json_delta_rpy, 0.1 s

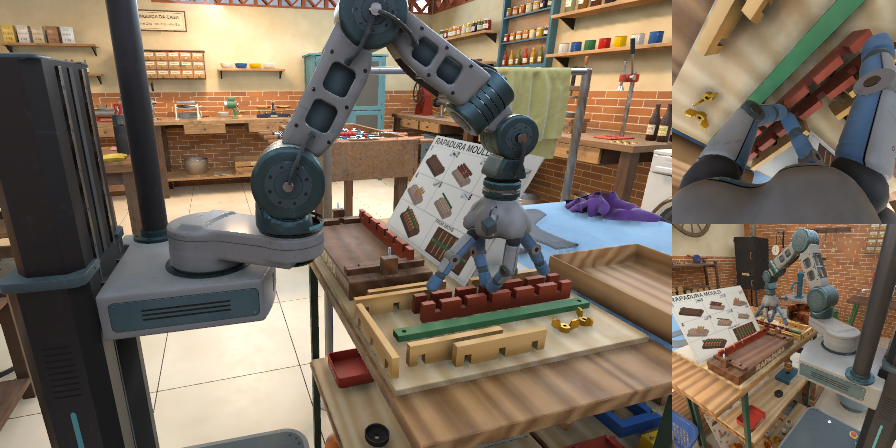R 551 -140 853, 0 0 -100, -4 100 0, 0, tips 0 -8 158, 115 0 145, 0 8 158, -115 0 145. Base. Camera 123 -736 1187, 22 92 -31, 97 -23 -1

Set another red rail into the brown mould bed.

{"arm": {"position": {"x": 0.0, "y": 0.0, "z": -5.0}, "index": {"index_x": 0.9, "index_y": 0.0, "index_z": -0.7}, "ring": {"ring_x": -0.9, "ring_y": 0.0, "ring_z": -0.7}}}
